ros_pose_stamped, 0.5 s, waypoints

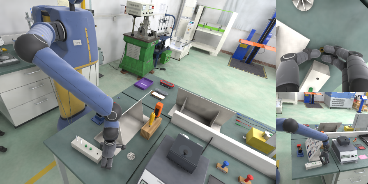R 918 -438 5, -1 0 -100, 52 -86 0, 5, tips 0 -16 159, 15 14 160, -15 10 160. Base. Camera 1223 -786 826, -40 72 -57, 80 57 15
pose: {position: {x: 0.9184, y: -0.4385, z: 0.0051}, orientation: {x: -0.964, y: -0.268, z: 0.003, w: 0.000}}
gripper: {position: 0.0049}
thumb: {thumb_x: 0.0000, thumb_y: -0.0158, thumb_z: 0.1585}
index: {index_x: 0.0152, index_y: 0.0136, index_z: 0.1600}
middle: {middle_x: -0.0152, middle_y: 0.0095, middle_z: 0.1599}
base: {forward: 0.0000, left: 0.0000, turn_left: 0.000}

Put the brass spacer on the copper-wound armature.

pose: {position: {x: 0.9180, y: -0.4478, z: 0.0304}, orientation: {x: -0.968, y: -0.252, z: -0.008, w: -0.003}}
gripper: {position: 0.0004}
thumb: {thumb_x: 0.0000, thumb_y: -0.0130, thumb_z: 0.1577}
index: {index_x: 0.0152, index_y: 0.0098, index_z: 0.1594}
middle: {middle_x: -0.0152, middle_y: 0.0088, middle_z: 0.1590}
